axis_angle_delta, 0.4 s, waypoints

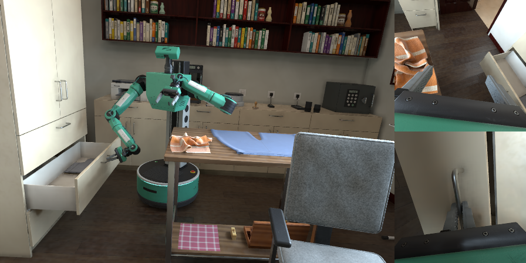R 557 -174 167, 53 -75 -40, 21 -34 92, 10. L 517 289 651, 77 0 -64, 0 -100 1, 109. Base. Camera 1873 1216 909, -86 -43 -26, -46 88 6

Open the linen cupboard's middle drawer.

right position: -0.9 2.4 -0.2; rotation: 0.13 0.80 0.59 2.3; gripper: 0.0
left position: 0.0 0.1 0.0
base: 0.0 0.0 -0.1
